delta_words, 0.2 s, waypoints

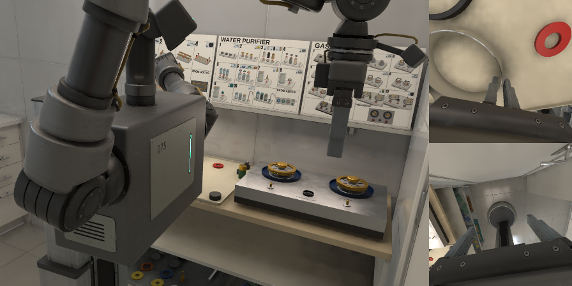R 201 152 540, 0 100 0, -34 0 -94, 110. L -181 596 1478, -15 99 -9, 52 0 -85, 13. Base. Camera 631, 2 30 95, 100 -5 0

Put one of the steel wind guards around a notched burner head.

R near 1 L up 1 tipaway 0 B500500500
